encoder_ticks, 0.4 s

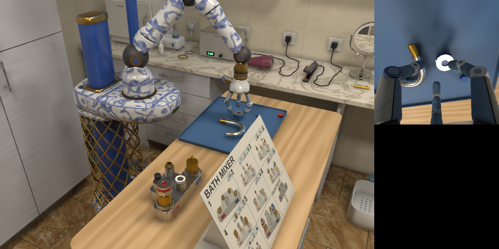R joints -38 37 -17 108 16 38 -38, 464 190 72, -1 0 -100, 65 76 -1, 55, tips 0 -36 147, 31 17 146, -31 18 147. Torso joints 589. Base. Camera 959 -1096 810, -44 74 -52, 86 50 -2
1614,2469,1860,3272,2232,2484,1619,55,0,-36,147,31,17,146,-31,18,147,589,0,0,2048

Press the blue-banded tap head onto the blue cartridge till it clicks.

1600,2493,1871,3256,2239,2471,1638,55,0,-36,147,30,17,146,-31,18,147,590,0,0,2048
